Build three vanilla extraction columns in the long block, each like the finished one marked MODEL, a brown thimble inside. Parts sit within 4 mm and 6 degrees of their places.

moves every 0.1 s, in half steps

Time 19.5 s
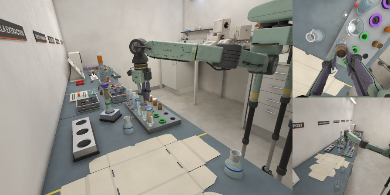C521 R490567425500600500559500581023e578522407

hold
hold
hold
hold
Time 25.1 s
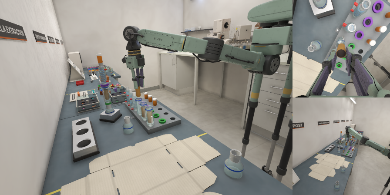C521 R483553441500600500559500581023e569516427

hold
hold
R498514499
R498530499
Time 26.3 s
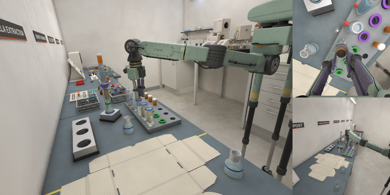C521 R483567441500600500559500581023e570522421

hold
hold
hold
hold
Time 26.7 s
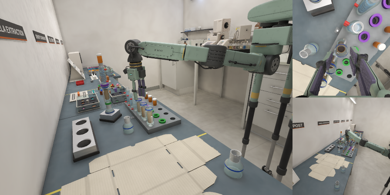C521 R483567441500600500559500581047e570522421

hold
hold
hold
R505490491
R515480481500500500540
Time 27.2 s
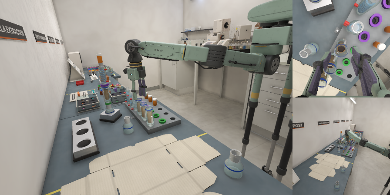C521 R484567440500600500559500581052e570522421

R536480456
R555488432
R568496417
R574500411
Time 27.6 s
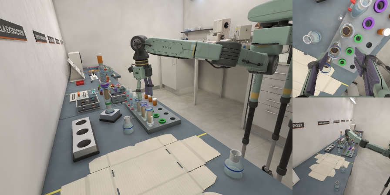C521 R493564428499600500559501581071e579520405

R577504408
R575506409
R575512409
R577516405
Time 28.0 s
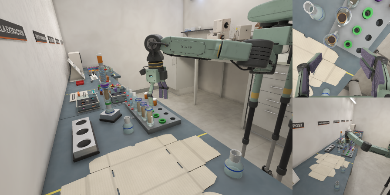C521 R507565412499600500559501581092e596520388

R577518408
R574518411
R575520409
R570520413
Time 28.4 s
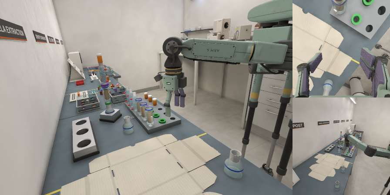C521 R524569390499600500559501581092e613522376

R557516431
R543510449
R522504473
hold
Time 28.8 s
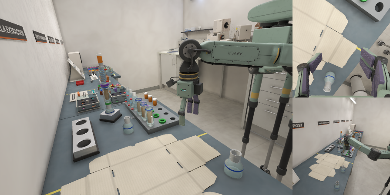C521 R534571379499600500559500581092e623523372

hold
hold
hold
B505497503
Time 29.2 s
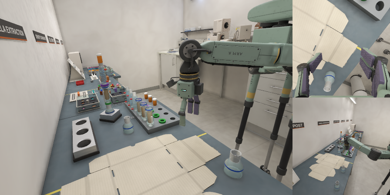C521 R534571379500600500559500581092e623523372

B513493507
B524487513
B534482517
B543477522
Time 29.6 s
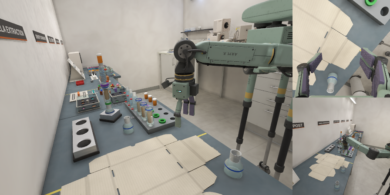C521 R528571377500600500556500583092e617523372

B549474526
B555471529
B559469531
B561468532
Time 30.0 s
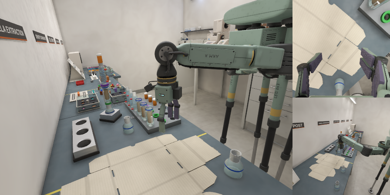C521 R511571371500600500549500587092e601523374

R500500500500502500500 B562467533
B561468532
B559469531
B554472528
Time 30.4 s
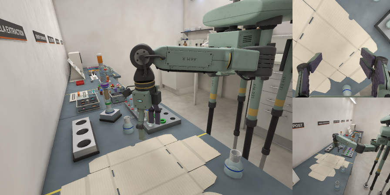C521 R494571363500600500542500591092e583523373

B547475525
B539479521
B531483517
B521488511
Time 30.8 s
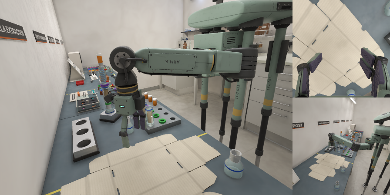C521 R483571356500600500537500593092e570523372

B510494506
R503498500
hold
hold
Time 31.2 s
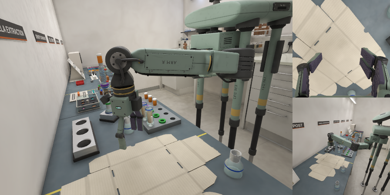C521 R481571355500600500535500594092e569523372

hold
R503500497
R520500489
R541502476
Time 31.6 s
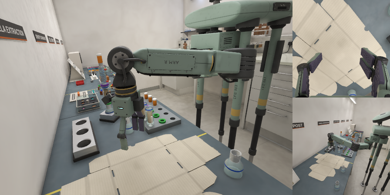C521 R483571353500600500535500594092e570523372

R568502458
R590504446
R602504439
R602504439
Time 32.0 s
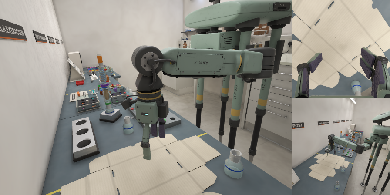C521 R502572342500600500535500594092e584525372

R600502439
R598504440
R601504440
R602504439
